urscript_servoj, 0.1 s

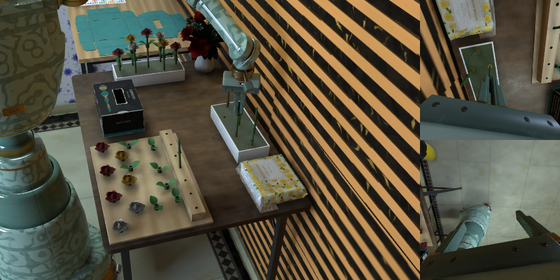R joints 64 67 -62 126 120 -118 95, 368 -298 283, 0 0 -100, 0 -100 0, 110. L joints 72 84 -96 75 116 -73 -27, 352 619 161, 0 -1 -100, -61 -79 1, 6. Torso joints 399. Base. Camera 1339 -183 1040, -64 45 -62, 55 83 4
servoj([1.1108, 1.1636, -1.0868, 2.1911, 2.0925, -2.0652, 1.6638]) # right
rq_move(0) # right
servoj([1.2594, 1.4587, -1.6819, 1.3092, 2.0259, -1.2744, -0.4798]) # left
rq_move(241) # left
set_torso([0.399])
set_base([0.000, 0.000, 0.0000])

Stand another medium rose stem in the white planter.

servoj([1.2551, 1.4591, -1.6832, 1.3099, 2.0232, -1.2670, -0.4814]) # left
rq_move(255) # left
set_base([0.000, 0.000, 0.0002])
